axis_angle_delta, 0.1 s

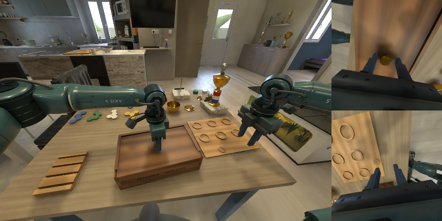R 378 -350 152, -1 0 -100, -99 -12 1, 38. L 425 -9 118, 0 0 -100, 99 13 0, 50. Base. Camera 117 -10 487, 82 -9 -57, -11 -99 0

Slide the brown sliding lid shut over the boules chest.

right position: 0.0 0.0 0.0
left position: -0.9 0.9 3.6; rotation: 0.95 0.25 -0.17 0.1
base: 0.0 0.0 0.0
